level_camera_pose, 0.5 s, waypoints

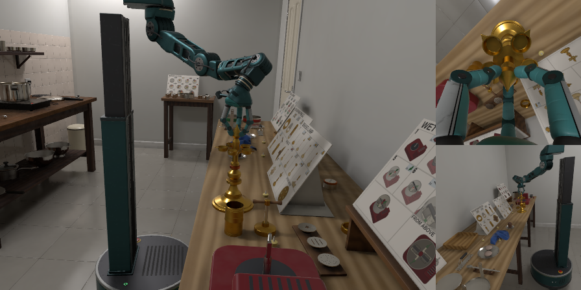R 77 255 1116, -1 100 0, 94 1 34, 23, tips 0 -21 152, 16 9 150, -17 10 151. Base. Camera 535, 1 26 96, 100 -4 0
R519564529499600500594501534023t500500500i500500500m500500500 B500500500

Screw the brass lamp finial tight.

R519563529499600500584500554029t500497500i502501500m497501500
